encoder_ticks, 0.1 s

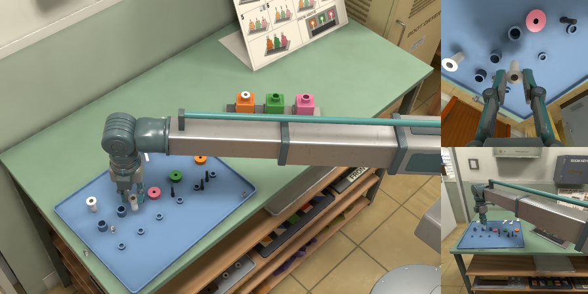R joints -46 91 213 212 0 -91 -89, 669 634 94, 0 0 -100, -72 -70 0, 24. Torso joints 612. Base. Camera -8 992 1184, 46 -44 -77, -68 -73 1
1529,3086,213,212,2051,1009,1040,24,612,0,0,2048

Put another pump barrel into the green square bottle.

1564,3107,191,190,2051,987,1005,18,612,0,0,2048
